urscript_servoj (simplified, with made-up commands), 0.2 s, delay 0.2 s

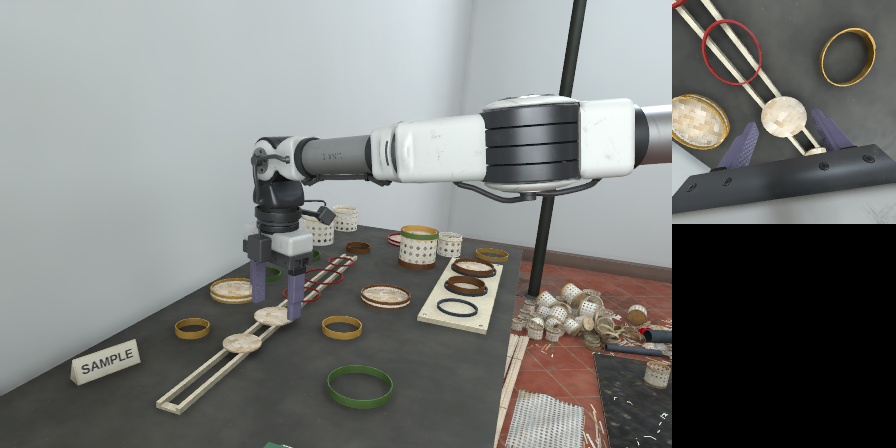R joints -40 84 98 59 91 80 86, 883 125 32, 0 0 -100, -96 26 0, 75. Torso joints 617. Base. Camera 459 748 357, 45 -86 -25, -88 -47 5
servoj([-0.7047, 1.4688, 1.7045, 1.0237, 1.5911, 1.4029, 1.5091])
rq_move(81)
set_torso([0.617])
set_base([0.000, 0.000, 0.0000])

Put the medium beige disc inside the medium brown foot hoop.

servoj([-0.6962, 1.4528, 1.7114, 1.0043, 1.5937, 1.3933, 1.5182])
